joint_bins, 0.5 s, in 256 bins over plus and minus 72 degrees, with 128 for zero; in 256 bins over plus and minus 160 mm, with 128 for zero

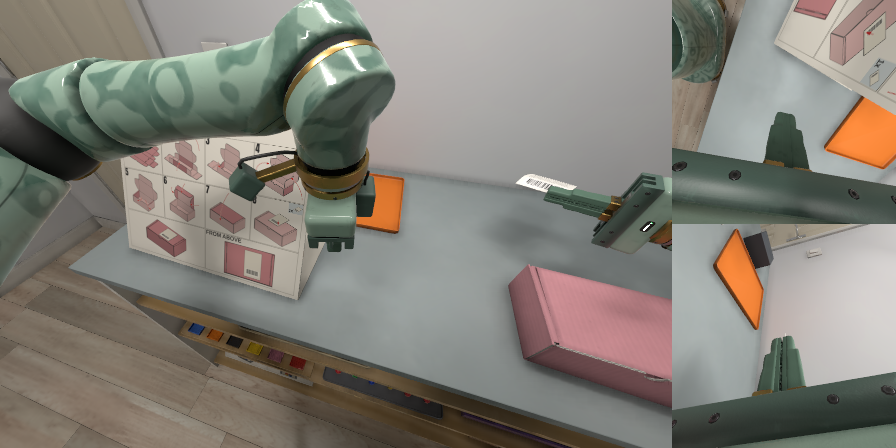R joints 3 100 -7 103 10 46 -39, 555 -359 166, 63 77 -11, 7 9 99, 0. L joints 117 17 -80 113 -125 123 -34, 432 19 157, 14 0 -99, 99 3 14, 0. Torso joints 192. Base. Head 3 44. Camera 217 4 407, 71 4 -70, 6 -100 0

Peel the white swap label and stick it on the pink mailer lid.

128 128 128 128 128 128 128 0 128 128 128 128 128 128 128 0 128 96 47 111 128 128
